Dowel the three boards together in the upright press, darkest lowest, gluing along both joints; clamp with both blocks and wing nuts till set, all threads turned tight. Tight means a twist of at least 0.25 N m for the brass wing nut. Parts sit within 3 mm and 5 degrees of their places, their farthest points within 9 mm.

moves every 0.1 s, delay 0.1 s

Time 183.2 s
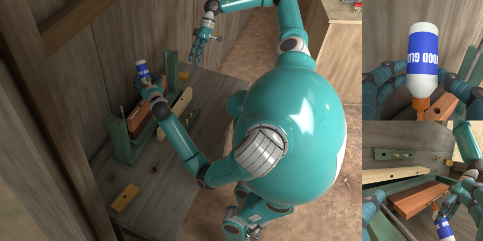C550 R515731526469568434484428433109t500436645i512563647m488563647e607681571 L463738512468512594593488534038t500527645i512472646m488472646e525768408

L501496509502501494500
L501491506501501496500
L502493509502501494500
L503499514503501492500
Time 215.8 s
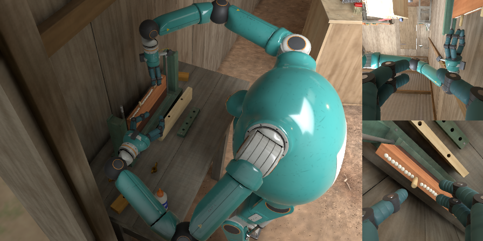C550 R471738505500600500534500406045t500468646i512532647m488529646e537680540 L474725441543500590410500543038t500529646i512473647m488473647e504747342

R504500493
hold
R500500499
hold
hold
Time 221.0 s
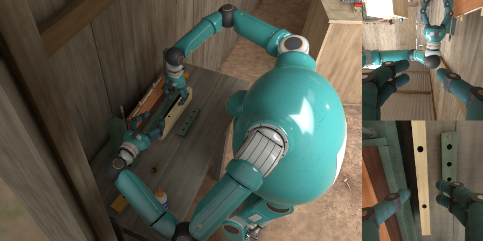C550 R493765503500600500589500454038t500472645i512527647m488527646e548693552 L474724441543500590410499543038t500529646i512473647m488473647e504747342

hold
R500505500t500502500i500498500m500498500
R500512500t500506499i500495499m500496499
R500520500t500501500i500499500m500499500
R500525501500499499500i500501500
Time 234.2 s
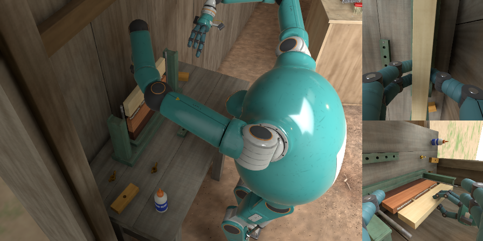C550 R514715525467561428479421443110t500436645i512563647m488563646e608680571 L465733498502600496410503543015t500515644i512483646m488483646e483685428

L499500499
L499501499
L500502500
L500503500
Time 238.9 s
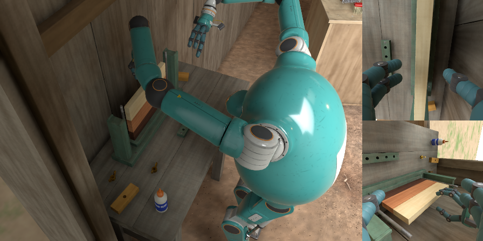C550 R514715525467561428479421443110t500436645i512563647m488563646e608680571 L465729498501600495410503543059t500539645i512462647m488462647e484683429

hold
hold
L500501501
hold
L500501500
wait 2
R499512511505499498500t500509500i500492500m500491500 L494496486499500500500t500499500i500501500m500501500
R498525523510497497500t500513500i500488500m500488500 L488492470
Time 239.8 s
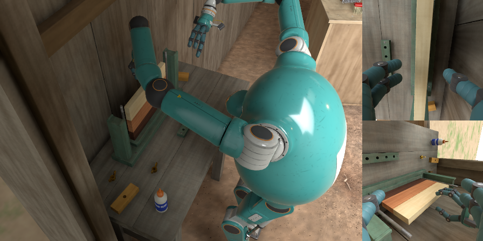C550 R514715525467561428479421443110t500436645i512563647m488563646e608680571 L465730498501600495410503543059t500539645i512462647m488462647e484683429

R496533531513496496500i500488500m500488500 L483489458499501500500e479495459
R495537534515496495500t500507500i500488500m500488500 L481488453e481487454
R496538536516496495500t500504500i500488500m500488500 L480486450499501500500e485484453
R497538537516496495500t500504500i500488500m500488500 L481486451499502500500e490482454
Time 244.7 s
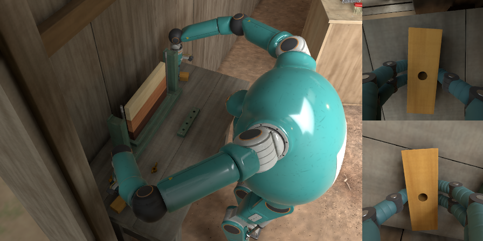C550 R494791574500600500487500401034t500474645i512525646m488525646e564709562 L446791401492599489417500556034t500526645i512475646m488475646e480700346

R504467498500493500500 L502477504
R507458495500487500500 L503466509500499500500
R508452495500483500500 L504457516500498500500
R509452494500481500500 L505453521499498500500
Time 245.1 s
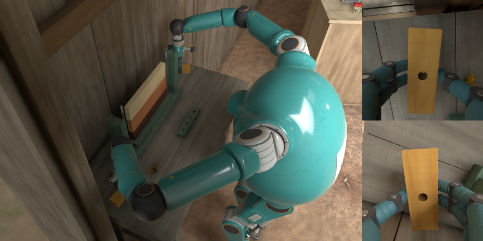C550 R496776573500600500501500400034t500474645i512525646m488525646e568701565 L447780404492599489416500555034t500526645i512475646m488475646e480696345

R509453493500481500500 L506452524500497500500e494480513
R509452493499481499500 L506452525500497499500
R509451493499481499500 L506452524500497499500
R509451493500480500500 L506451525500497500500
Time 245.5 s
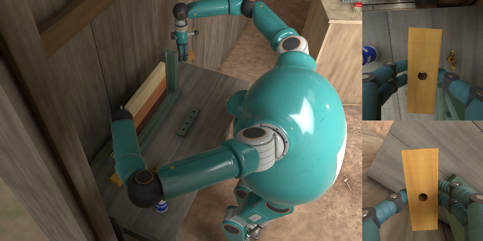C550 R500755570500600500529500404034t500474645i512525646m488525646e574691568 L449759414493599488414500552034t500526645i512475646m488475646e478688349

R509452493500480500500 L506451525
R509453493500481499500 L505451524500498500500
R507457490500481500500 L503453526500497500500
R505461486499481500500e502482497 L501454528500496500500e495480529
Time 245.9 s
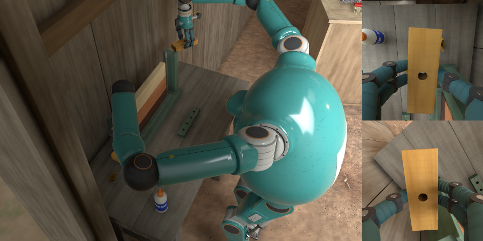C550 R503736567500600500553500415034t500474645i512525646m488525646e578682568 L451740424493599488413500549034t500526645i512475646m488475646e476681357

R501468481500481499500 L496458534500496500500e495481536
R497474475500481500500 L491464536500496500500e495484540
R492483469500480500500 L490477529e496490533
R490487465500481500500 L492486518500498500500e500490520
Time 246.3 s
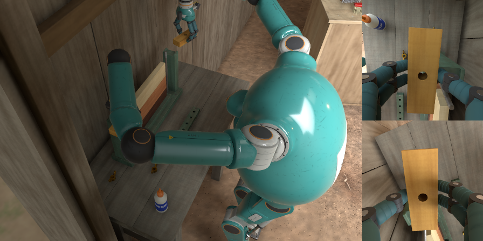C550 R504721557500600500577500437034t500474645i512525646m488525646e577676567 L450720439495599488410500543034t500526645i512475646m488475646e473673372

R490490466500483500500 L496494508
R492493471500486500500
R495498483499492499500
L500500500
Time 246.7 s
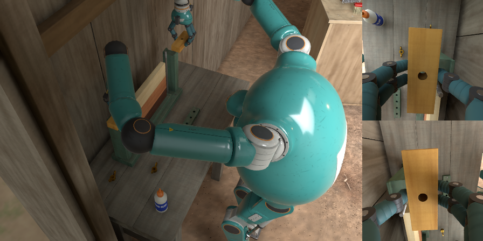C550 R500718545500600500590500455034t500474645i512525646m488525646e571674564 L448718443495599487409500542034t500526645i512475646m488475646e473671378

hold
hold
R496500498 L499499507
R491501496 L497500516
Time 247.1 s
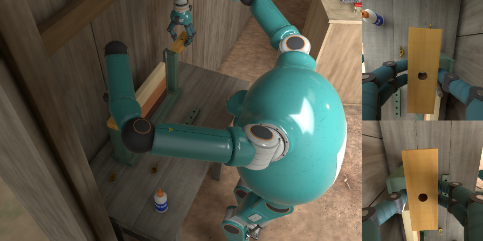C550 R500717544500600499590500457034t500474645i512525646m488525646e570674564 L448718443495599487409500542034t500526645i512475646m488475646e473671378

R483502493 L496500523
R478502491 L495500526
R475501488 L495499526
R475501488 L496499523500500499500
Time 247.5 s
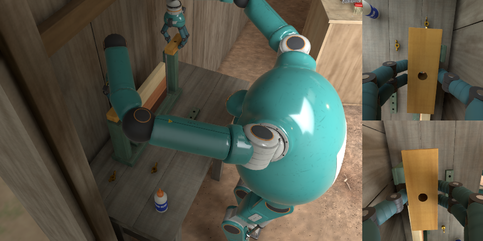C550 R492718540500600499590499457034t500474645i512525646m488525646e563675561 L446718453495599487409501542034t500526645i512475646m488475646e473671387

R478502490 L497502515
R483503493 L499504506
R490503495500499501500 L500503501
R497503498
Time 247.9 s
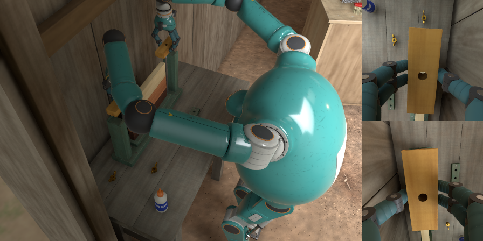C550 R483719536500600499590499457034t500474645i512525646m488525646e554675555 L446719458496599487409502542034t500526645i512475646m488475646e473672395

L500500500
hold
hold
hold
R500501499 L500501500
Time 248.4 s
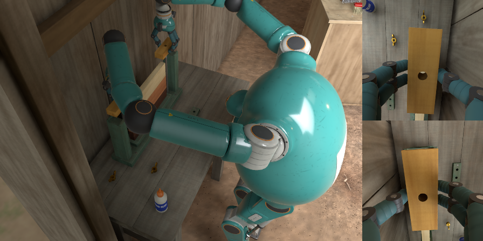C550 R483720536500600499591500458034t500474645i512525646m488525646e554676555 L445719458496599487409502542034t500526645i512475646m488475646e473672395

R500503499 L500503500
R499505499 L500505500
R499505500 L499505499
R500505500 L499505499
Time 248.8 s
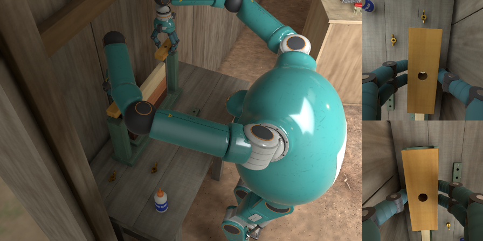C550 R482722536500600499591500458034t500474645i512525646m488525646e554677555 L445721458496599487409502542034t500526645i512475646m488475646e473673395

R501505500 L500505500
R500506500 L501505500
R500506500 L500505500
R500505500 L500506500
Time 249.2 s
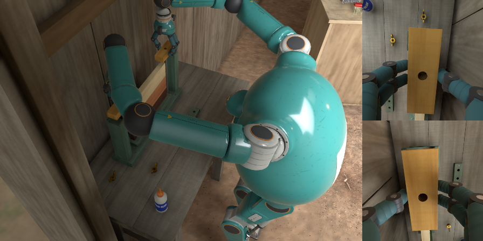C550 R483724536500600499591500458034t500474645i512525646m488525646e554678555 L445723458496599487409501542034t500526645i512475646m488475646e473674394

R500505500 L500506500
R500505500 L500505500
R500505500 L500505500
R500505500 L500505500
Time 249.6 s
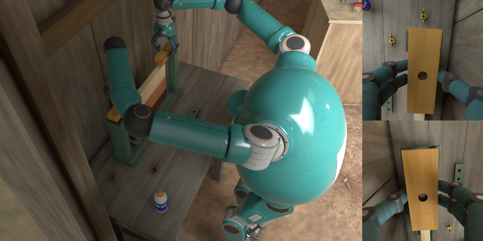C550 R483726536500600499591500458034t500474645i512525646m488525646e554679556 L445725458496599487409502542034t500526645i512475646m488475646e473675394

R500506500 L500505500e500499499
R500505500 L500505500
R500505500 L500505500
R500505500 L500506500
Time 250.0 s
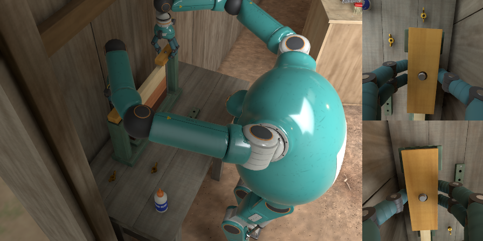C550 R482729536500600499591500458034t500474645i512525646m488525646e554680556 L445728458496599487409502542034t500526645i512475646m488475646e472676394

R500506500 L500506500
R500504500 L500504500
hold
hold
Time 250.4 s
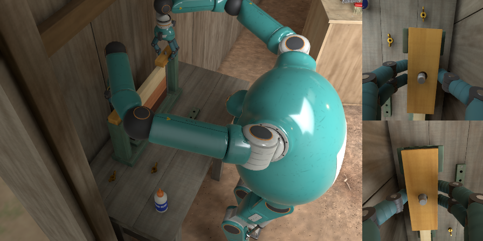C550 R483730536500600499591500458034t500474645i512525646m488525646e554681556 L445730458496599487409501542034t500526645i512475646m488475646e472677394

R500502500t500511497i500491498m500491498 L500501500t500489497i500509498m500509498
R500503500t500501500i500500501m500500501 L500502500t500501500i500501500m500501500
Rt500499500i500501500m500502500 Lt500501500i500499500m500499500
Rt500498500i500503500m500503500 Lt500502500i500497500m500497500
Rt500497500i500504500m500504500 Lt500503500i500496500m500496500
R500497500t500492500i500508500m500508500 L500498500t500508500i500491500m500492500
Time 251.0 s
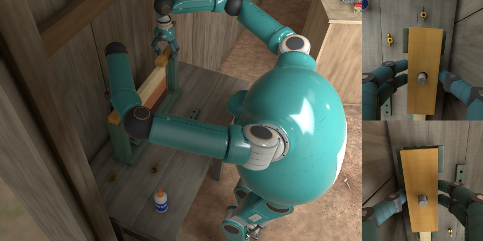C550 R483731536500600499591500458038t500472645i512527647m488528647e554681556 L445731458496599487409502542039t500528645i512473647m488473647e472677394

R501488500t500491500i500508500m500508500 L501488500t500509500i500491500m500492500
R501479500 L501479500
R500475500 L500475500t500503500i500497500
R500477499 L500477500
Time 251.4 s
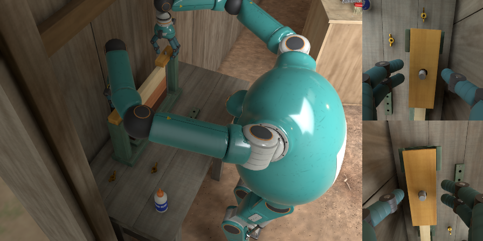C550 R483727536500600499591500458054t500463645i512535647m488535647e554679556 L445726458496599487409501542055t500537645i512464647m488465647e472675394

R499486499i500501500 L500486500m500499500
R500495500 L500495500
hold
hold
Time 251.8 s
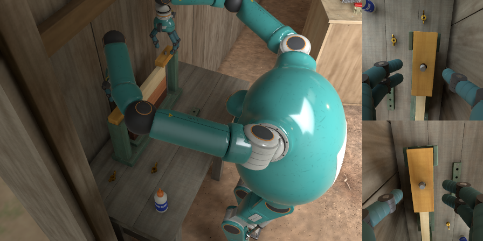C550 R483720536500600499591500458057t500462645i512536647m488536647e553676555 L445720458496599487409502542057t500538645i512464647m488464647e473672395

R500498492t500504500i500496500m500496500
R500496482t500512500i500488500m500488500
R501492466500498500500t500512500
R501491453500497500500t500505499i500496499m500495499
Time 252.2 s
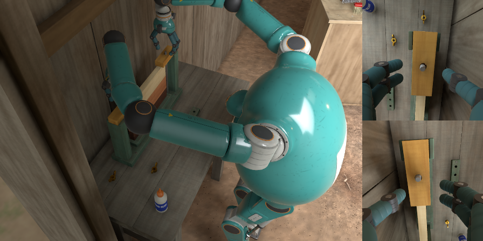C550 R483719531500600499591500458043t500469645i512530647m488530647e553676554 L445720458496599487409501542057t500538645i512464647m488464647e473672395

R501497447501497500500t500502500i500497500m500497500
R501506446t500505499i500495499m500495499e482497483
R500517449500499499500t500514497i500489498m500489498e482502483
R500523451t500502500i500498500m500498500
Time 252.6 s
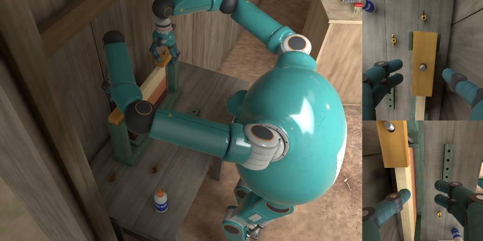C550 R483719508500600500592500462031t500475645i512524646m488523646e546674548 L445720458496599487409502542057t500538645i512464647m488464647e473672395

R500528453t500497501i500502501m500502501
R500529453500499500500
R500530453
R500529454
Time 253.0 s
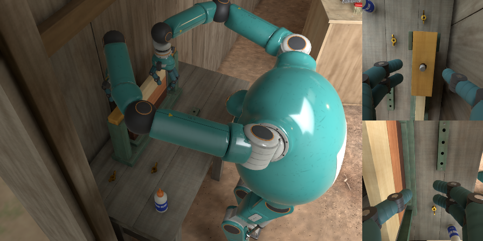C550 R483730490501600500593500462029t500476645i512523647m488523647e538678540 L445720458496599487409502542057t500538645i512464647m488464647e473672395

R500530454m500501500
R499530454
R497531455500499501500
R496532457
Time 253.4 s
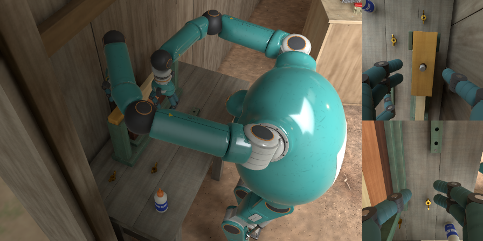C550 R484744467501600500593499463031t500475645i512523647m488524647e529685528 L445720458496599487409502542057t500538645i512464647m488464647e473672395

R493535458
R489537461
R487539464
R485540466
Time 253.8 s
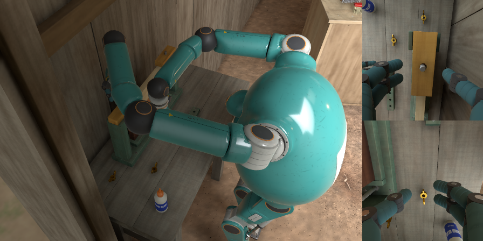C550 R481757451500600500593500464031t500475645i512523647m488524647e523693512 L445720458496599487409501542057t500538645i512464647m488464647e473672395

R484540467
R485539468
R488529475
R492518485
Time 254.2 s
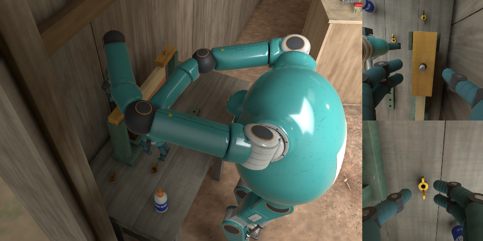C550 R474775436501600500593500464031t500475645i512523647m488524647e521703493 L445720458496599487409502542057t500538645i512464647m488464647e473672395

R496508494
R499502498
hold
R500500500
hold
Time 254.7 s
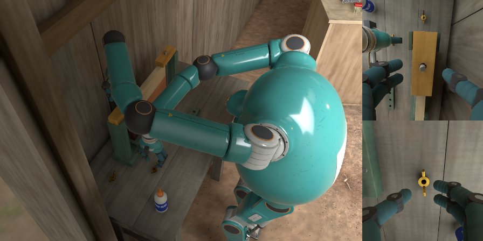C550 R472780432500600500593500464031t500475645i512523647m488524647e521706486 L445720458496599487409501542057t500538645i512464647m488464647e473672395

R500505500
R500510499
R501516499
R501519499
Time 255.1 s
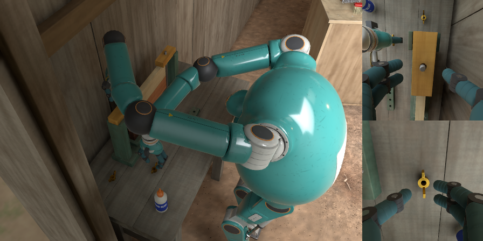C550 R472783432500600500593500464031t500475645i512523647m488524647e522707486 L445720458496599487409502542057t500538645i512464647m488464647e473672395

R501521499
R500518499t500503500i500496500m500495500
R500513500t500504500i500495500
R500508500t500504500i500495500m500495500
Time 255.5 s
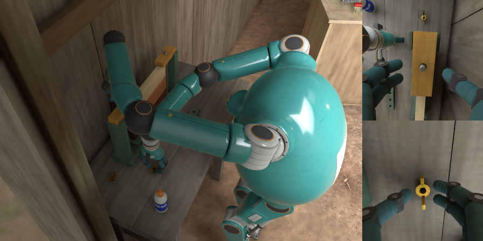C550 R473791432500600500593500464028t500477645i512522647m488522647e523712483 L445720458496599487409502542057t500538645i512464647m488464647e473672395

R500504500t500504501i500495500m500495500
Rt500504501i500495500m500495500
Rt500505500i500495500m500495500
Rt500506500i500495500m500494500
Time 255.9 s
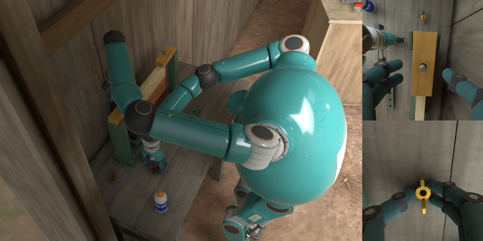C550 R473792431500600500593500464017t500482646i512516647m488516647e523713482 L445720458496599487409501542057t500538645i512464647m488464647e473672395

Rt500501500i500499500m500494500
Rt500505498i500496498m500497498
Rt500513494i500490496m500492496
Rt500517492i500487495m500489495
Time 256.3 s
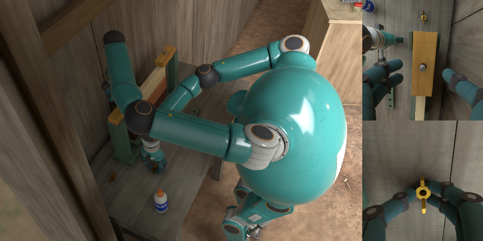C550 R473792431500600500593500464014t500483646i512514647m488513647e523713482 L445720458496599487409501542057t500538645i512464647m488464647e473672395

Rt500516493
hold
Rt500514494i500487495
hold
R500499500 L499500499t500496500i500504500m500504500
R500493500 L496499493501499500500t500488500i500512500m500512500
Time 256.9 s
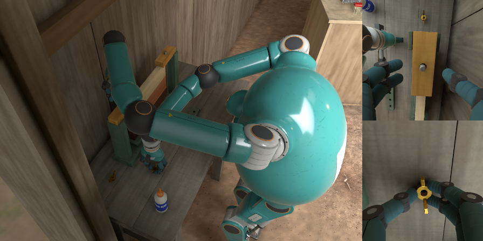C550 R473792432500600500593500464011t500485645i512514647m488512646e523713483 L445720458496599487409501542057t500538645i512464647m488464647e473672395

R500486502 L493498483t500488500i500512500m500512500
R503476509500499500500 L486496468502499499500t500495499i500505499m500504499
R508467517499497499500 L480495456503498499500t500498500i500503500m500502500e500497460
R512461526500496499500t500515494i500486495 L478496450504498499500t500495499i500504499m500504499e502497456
